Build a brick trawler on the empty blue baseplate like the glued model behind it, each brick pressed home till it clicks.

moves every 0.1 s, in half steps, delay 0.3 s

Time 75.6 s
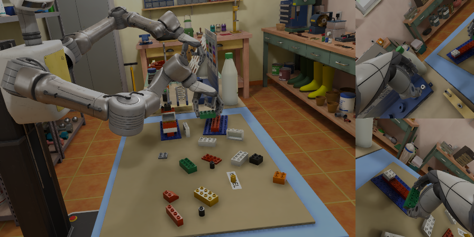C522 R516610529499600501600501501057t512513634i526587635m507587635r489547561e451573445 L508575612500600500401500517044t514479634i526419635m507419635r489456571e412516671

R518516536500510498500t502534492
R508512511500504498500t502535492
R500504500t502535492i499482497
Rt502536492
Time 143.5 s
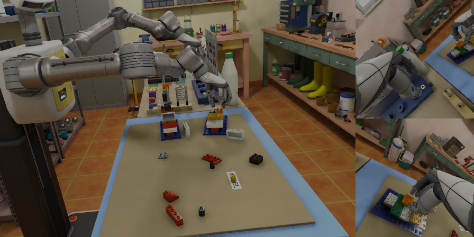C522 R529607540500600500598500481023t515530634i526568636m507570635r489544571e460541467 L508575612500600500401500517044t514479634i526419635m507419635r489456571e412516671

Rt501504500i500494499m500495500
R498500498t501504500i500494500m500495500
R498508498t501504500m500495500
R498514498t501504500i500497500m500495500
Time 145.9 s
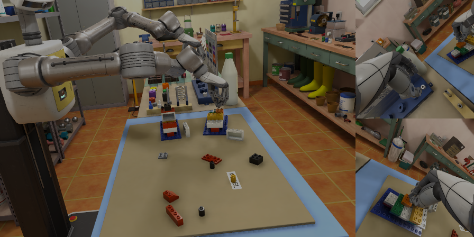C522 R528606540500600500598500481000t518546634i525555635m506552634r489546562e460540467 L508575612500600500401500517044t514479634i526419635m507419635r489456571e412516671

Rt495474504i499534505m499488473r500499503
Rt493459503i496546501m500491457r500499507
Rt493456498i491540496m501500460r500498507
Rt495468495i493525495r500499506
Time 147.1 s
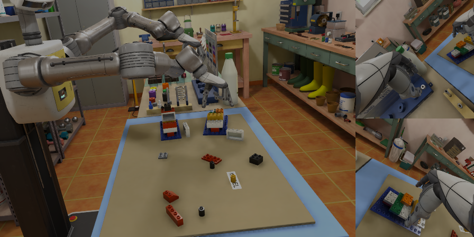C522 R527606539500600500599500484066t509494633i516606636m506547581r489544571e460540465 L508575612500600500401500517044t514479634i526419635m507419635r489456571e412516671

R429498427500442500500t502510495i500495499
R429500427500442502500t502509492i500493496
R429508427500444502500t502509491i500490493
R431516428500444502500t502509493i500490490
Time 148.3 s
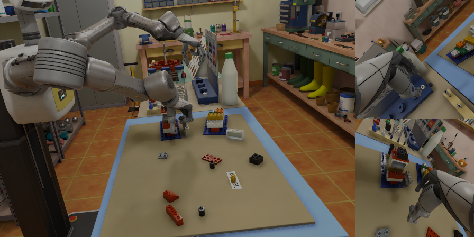C522 R485614495500600500550500587028t514519622i517580623m506547581r489544571e427528409 L508575612500600500401500517044t514479634i526419635m507419635r489456571e412516671

R454512457500464502500i500499500
R471508474498476502500t500501500i499502501r500500501
R488504490i500501500m500500501
hold
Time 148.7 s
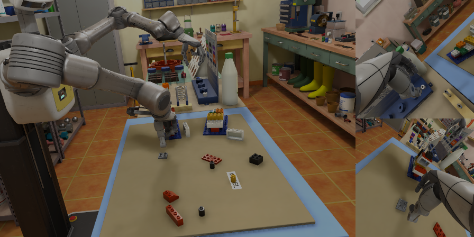C522 R472618482501600500515499599025t515521622i517578624m506547580r489543571e418524402 L508575611500600500401500517044t514479634i526419635m507419635r489456571e412516671

hold
hold
hold
hold
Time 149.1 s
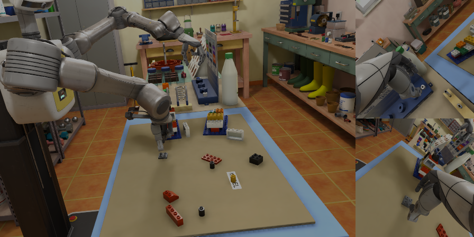C522 R470619480500600500508500600025t515522622i517579624m506547581r489544572e416526401 L508575612500600500401500517044t514479634i526419635m507419635r489456571e412516671

hold
R498498502
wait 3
R496520501
R498542500
R498544500
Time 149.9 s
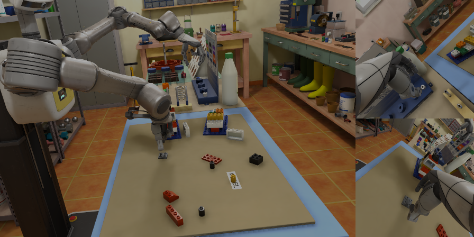C522 R470619480500600500508500600025t515522622i517579624m506547581r489544572e416526401 L508575612500600500401500517044t514479634i526419635m507419635r489456571e412516671

R498534500
R498520500
hold
hold
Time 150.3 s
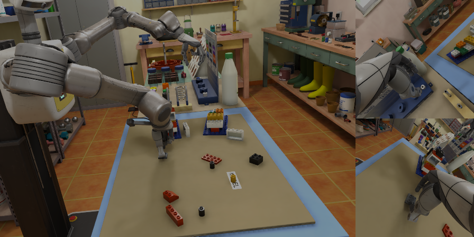C522 R470626480500600500508500600025t515522622i517579624m506547581r489544572e419529402 L508575612500600500401500517044t514479634i526419635m507419635r489456571e412516671

hold
R498500500t500503500i500496500
Rt501505500i501495500
Rt501505500i501495500
Rt501505500i501495500
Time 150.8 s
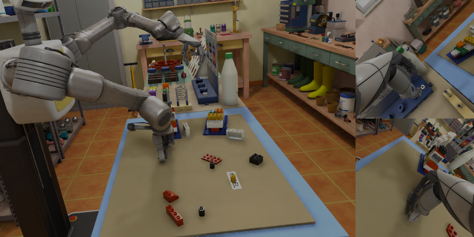C522 R470629480500600500508500600025t515522622i517579624m506547581r489544572e419531402 L508575612500600500401500517044t514479634i526419635m507419635r489456571e412516671

Rt501505500i500495500
Rt501505500i500495500
Rt500501499i500499499
R498500500t500505499i501495498m500500498r500500498
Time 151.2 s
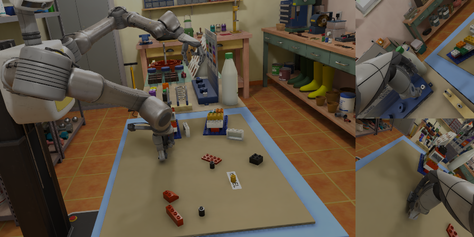C522 R470629480500600500508500600017t516527622i518574624m506547581r489544572e420531402 L508575612500600500401500517044t514479634i526419635m507419635r489456571e412516671

Rt500504499m500500497r500500497
R498496500t500505499i500494499r500500497
R501480504t500505499m500500498e503490504
R508464511500504500500t500505499m500500498r500500499e503482506
R525458528500520500500t500507499i501494498r500501499e515470518
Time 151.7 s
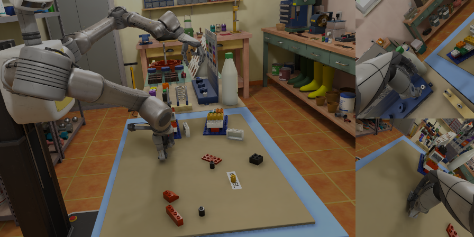C522 R470629480500600500508500600013t516529622i518571623m506547578r489544569e420531402 L508575612500600500401500517044t514479634i526419635m507419635r489456571e412516671

R540462544500538500500t500508498i501493497m500500498r500501498e530466532
R552466556500548500500t500509498i501492497e537474536
R556472566502550500500t501509497i502491496e537514526
R558474569502552498500t501510497i502490496m500501499r500500499e538544520
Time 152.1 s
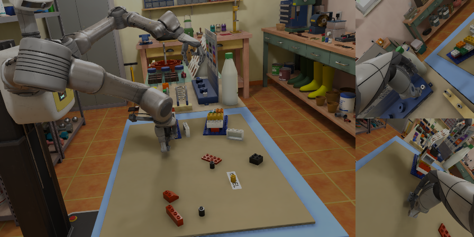C522 R474622484500600500518501598012t516530623i518570624m507547576r489544568e420527403 L508574611500600500401500517044t514479634i526419635m507419635r489456571e412516671

R562474567502554498500t501511497i502489496m500501498
R564474568502554498500t501512496r500500498
R564474568502554498500t501513496i502488495
R564474568501556496500t501513496i502487494m500500499
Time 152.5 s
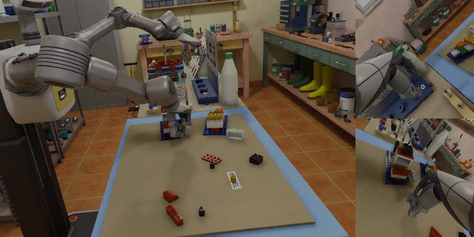C522 R487616498499600499554501584012t516530623i518570624m507547574r489545566e428527410 L508575612500600500401500517044t514479634i526419635m507419635r489456571e412516671

R564474568499556496500t501514496i502486494r500501499
R562474569500554498500t501515495i502485493m500500498e561512587
R562476569500554498500t501516495r500501499
R564484570500556498500t501516495i503484493r500500499
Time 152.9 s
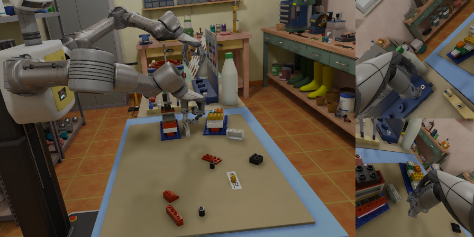C522 R502611513499600500583501555013t516530623i518570624m507548573r489545564e440536420 L508575612500600500401500517044t514479634i526419635m507419635r489456571e412516671

R566492570500556498500t501517494i503483492m500500499
R564498566500556498500t501518494i503482492r500500499
R557500561500552498500t502519493i503482491m500501499r500500499e535516624
R540506546500538498500t501519493i503481491m500501499r499501498e523516600
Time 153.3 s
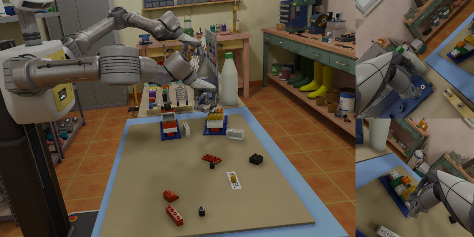C522 R516607529499600500599501517012t516530623i518570624m507548571r489546563e452538441 L508575612500600500401500517044t514479634i526419635m507419635r489456571e412516671

R523514527498522498500t501520493i503480490m500500498e510516561
R510512511500510498500t501521493
Rt502521493m500500499
R499496496500500498500t502521492
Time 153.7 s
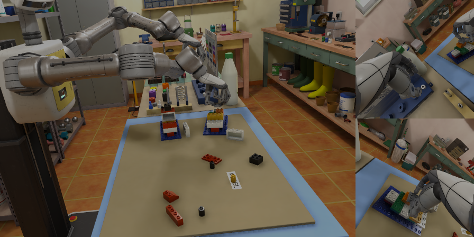C522 R528608541499600500599501484013t516530623i518570624m507549570r489546561e460541464 L508575612500600500401500517044t514479634i526419635m507419635r489456571e412515671

Rt502521492r500500499
Rt502521492m500500499
Rt502521492
Rt501521492
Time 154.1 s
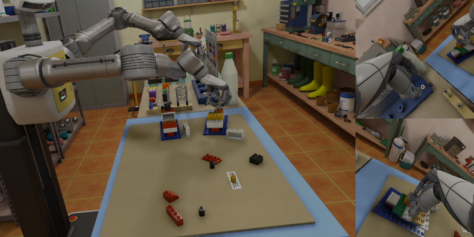C522 R529609541500600500598500481013t516530623i518570624m507548568r488546561e460542468 L508575612500600500401500517044t514479634i526419635m507419635r489456571e412516671

Rt501521492
Rt501521492
Rt501521492
Rt501521492
R497498496t501521492
Rt501521492
Rt501521492
Rt501521492
Rt501521492
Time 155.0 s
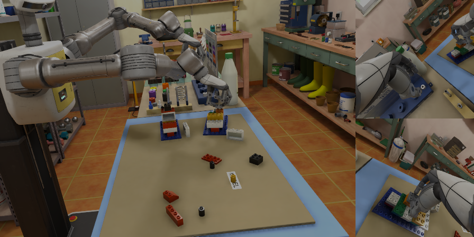C522 R529609541500600500598500482013t516530623i518570624m507548567r488546560e460542468 L508575612500600500401500517044t514479634i526419635m507419635r489456571e412516671

R499500496t501521492
R499504494500504500500t501521492
R499508494500506500500t501521492
R499510496t501521492
R500508498t501521492
Rt501521492
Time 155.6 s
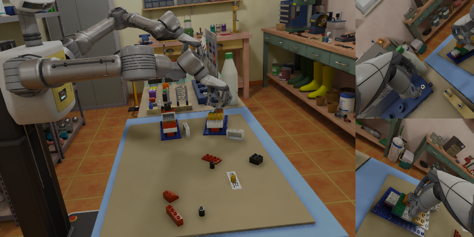C522 R529610541500600500598500480013t516530623i518570624m507548567r488546560e460542468 L508575612500600500401500517044t514479634i526419635m507419635r489456571e412516671

Rt501521492
Rt501521492
Rt501521492
Rt501521492
Rt501521492
R497504496t501521492
R497510496t501521492
R498514498t501521492
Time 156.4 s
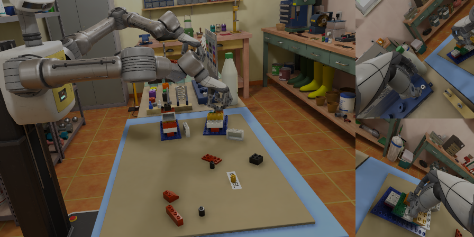C522 R529611541500600500598500479013t516530623i518570624m507548567r488546560e460544468 L508575612500600500401500517044t514479634i526419635m507419635r489456571e412516671

R498518498t501521492
R498520498t501521492
R498518498t501521493
R498520498t501521493
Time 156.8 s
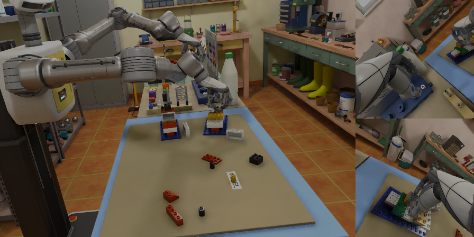C522 R529612541500600500598500479013t516530623i518571624m507548567r488546560e460544468 L507574612500600500401500517044t514479634i526419635m507419635r489456571e412516671

Rt501521493
R496514499t502522493
R496508499t502522493
R496504499t502521493
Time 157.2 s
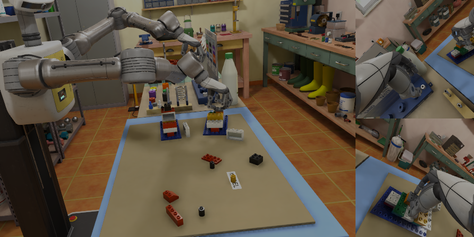C522 R529612541501600500598499479013t516529622i518570623m507548567r488546560e460545468 L507574612500600500401500517044t514479634i526419635m507419635r489456571e412516671

Rt502522493
R496504499t502522493
Rt502522493
Rt502521493
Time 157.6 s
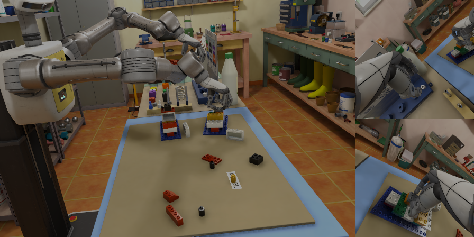C522 R529612541500600500598500479013t516530622i518570623m507548567r488546560e460545468 L508575612500600500401500517044t514479634i526419635m507419635r489456571e412516671

R498504498t501512497i502488496
R498502498t500501500i500499500
R498496498t500499500i500501500
R498482498
R498470498t500498500i500502500
R495464497t499496500i499504500m500499505r500498504
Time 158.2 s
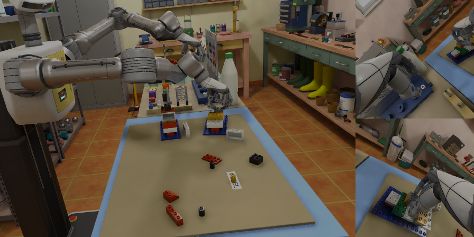C522 R529612541500600500598500479013t516530623i518570624m507548567r488546560e460545468 L508575612500600500401500517044t514479634i526419635m507419635r489456571e412516671

R495470497t499494500i499507500m500499506r500499506e501484504
R498484498t499493500i499508500m500501508r501499506e501490508
Rm500500507r501499506e501500508
Rt500497499m500500506r500499505
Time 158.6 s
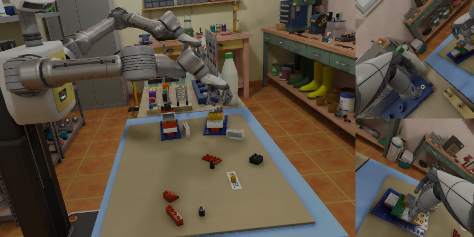C522 R529607541500600500598500479016t516528623i518573624m507548568r489546561e460542468 L508575612500600500401500517044t514479634i526419635m507419635r489456571e412516671

Rm500499504r500499504
Rt500499500i500501501
Rt499495505i499507506
Rt497485511i499519511
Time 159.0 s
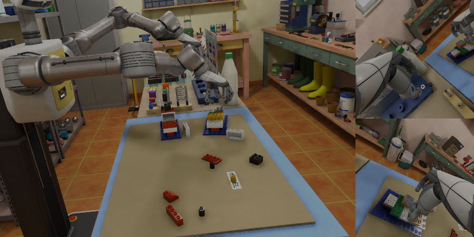C522 R529606541500600500598500479026t515521623i517580624m507547578r489544569e460540468 L508575612500600500401500517044t514479634i526419635m507419635r489456571e412515671

Rt495475510i500526509
Rt496476505
Ri501511499
hold
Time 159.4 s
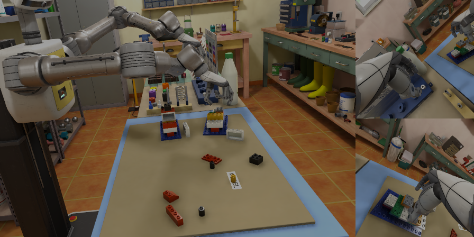C522 R529605541500600500598500479044t512511631i515595633m507547580r489544571e460540468 L508575612500600500401500517044t514479634i526419635m507419635r489456571e412515672

Rt499497499
hold
Rt500499500
hold
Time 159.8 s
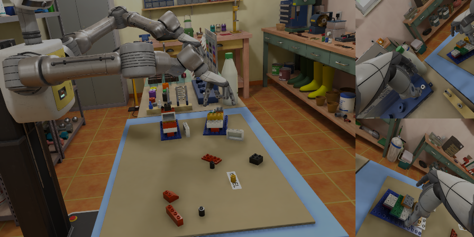C522 R529605541500600500598500479072t509491633i516611634m507547580r489544571e460540468 L508575612500600500401500517044t514479634i526419635m507419635r489456571e412515672

hold
hold
hold
hold
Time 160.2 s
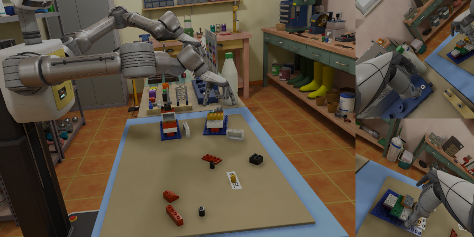C522 R529605541500600500598500479073t509490633i516612634m507547580r489544571e460540468 L508575612500600500401500517044t514479634i526419635m507419635r489456571e412515672

hold
R496500474500498500500t500501501i500493502
R495500446500496500500t501505501i500490502
R494502418502494500500t501508501i500487501e486496431
R493504398502494500500t502510500i500489500
R494506390500494500500t502510500i500490500
R494506391500492500500t502509500i500490500
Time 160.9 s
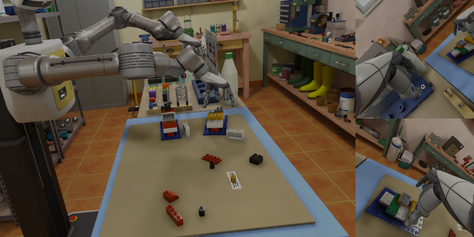C522 R529606535500600499598500480068t509492634i516606635m507547580r489544571e459540462 L508575612500600500401500517044t514479634i526419635m507419635r489456571e412515671

R492508394500492500500t502509500i500490500e464498417
R492508392500494500500t502510500i500489500e461496421
R494508391500494500500t502510500i500489500e457500424
R494508391500492502500t502510500i500493500e456496432
